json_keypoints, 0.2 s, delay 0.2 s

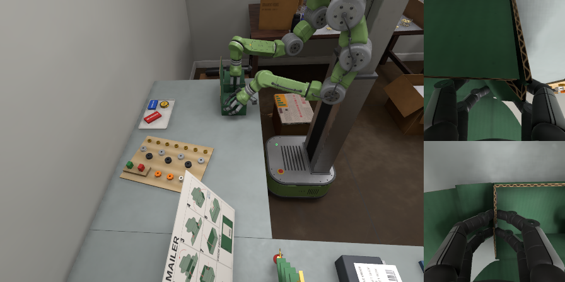R 463 -106 48, 7 0 -100, 0 100 0, 0, tips 19 -4 145, 18 9 144, -18 6 144, -18 -8 145. L 496 98 48, 71 -1 -70, 0 100 -1, 48, tips 18 29 147, 18 -35 147, -18 -16 147, -18 21 147. Base. Camera 450 1085 852, 11 -67 -73, -99 -7 -8
{"right": {"points": [454.3, -105.7, 167.6, 462.9, -116.2, 47.9, 462.8, -96.2, 47.8], "thumb": [18.8, -4.3, 145.5], "index": [18.4, 9.2, 144.0], "middle": [-18.4, 6.2, 144.2], "ring": [-18.4, -7.7, 145.0]}, "left": {"points": [410.6, 99.1, 132.2, 496.0, 132.3, 47.6, 496.2, 64.6, 48.3], "thumb": [18.5, 29.1, 146.7], "index": [18.4, -34.6, 147.1], "middle": [-18.4, -16.2, 146.6], "ring": [-18.4, 21.0, 146.8]}, "base": [0.0, 0.0, 0.000]}

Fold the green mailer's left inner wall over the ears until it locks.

{"right": {"points": [453.8, -106.0, 162.0, 461.6, -116.4, 42.3, 461.6, -96.4, 42.2], "thumb": [18.2, 8.0, 139.0], "index": [18.4, -3.2, 139.2], "middle": [-18.4, -2.6, 141.1], "ring": [-18.4, 5.4, 139.1]}, "left": {"points": [410.5, 103.5, 127.7, 496.5, 126.3, 44.1, 496.7, 81.0, 44.2], "thumb": [18.5, 14.6, 142.1], "index": [18.4, -12.8, 141.0], "middle": [-18.4, 4.0, 137.7], "ring": [-18.4, 1.0, 138.8]}, "base": [0.0, -0.1, 0.000]}
